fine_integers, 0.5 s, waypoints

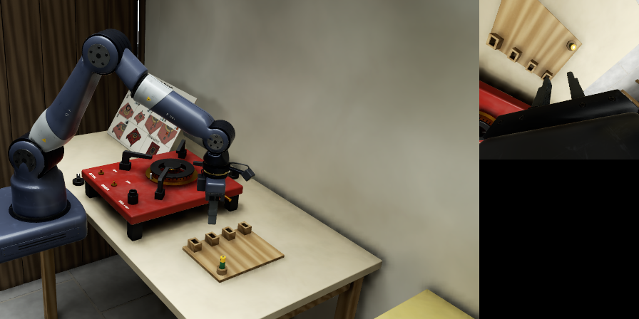R 374 -384 153, 0 0 -100, -57 -82 0, 34. Base. Camera -394 -1350 870, 60 69 -41, 78 -62 9
37373,-38417,15320,29961,-9438,-66,3384,0,0,0

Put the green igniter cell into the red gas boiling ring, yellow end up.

37531,-44602,10190,27850,-14520,-29,3383,6,-6,3
